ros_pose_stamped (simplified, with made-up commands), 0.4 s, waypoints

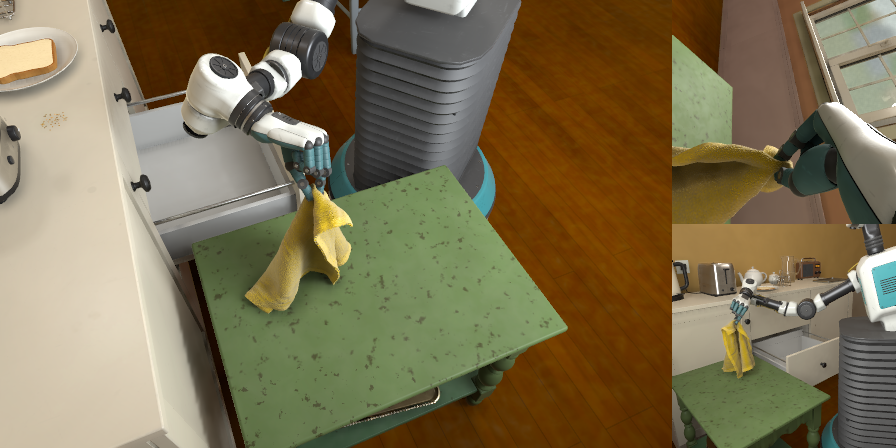R 666 40 805, 36 49 -79, -44 84 32, 0, tips 8 35 125, 17 48 124, 6 45 63, -10 43 56, -22 42 51. Camera 1096 311 1383, -53 -29 -80, -48 88 0
pose: {position: {x: 0.6661, y: 0.0402, z: 0.8046}, orientation: {x: -0.180, y: 0.930, z: 0.217, w: 0.236}}
gripper: {position: 0.0000}
thumb: {thumb_x: 0.0077, thumb_y: 0.0347, thumb_z: 0.1246}
index: {index_x: 0.0174, index_y: 0.0476, index_z: 0.1245}
middle: {middle_x: 0.0063, middle_y: 0.0450, middle_z: 0.0629}
ring: {ring_x: -0.0097, ring_y: 0.0429, ring_z: 0.0557}
little: {little_x: -0.0220, little_y: 0.0417, little_z: 0.0508}

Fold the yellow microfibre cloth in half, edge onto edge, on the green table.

pose: {position: {x: 0.6105, y: 0.0394, z: 0.7524}, orientation: {x: -0.257, y: 0.923, z: 0.206, w: 0.200}}
thumb: {thumb_x: 0.0156, thumb_y: 0.0492, thumb_z: 0.1205}
index: {index_x: 0.0197, index_y: 0.0354, index_z: 0.1191}
middle: {middle_x: 0.0063, middle_y: 0.0445, middle_z: 0.0633}
ring: {ring_x: -0.0098, ring_y: 0.0425, ring_z: 0.0559}
little: {little_x: -0.0217, little_y: 0.0417, little_z: 0.0508}
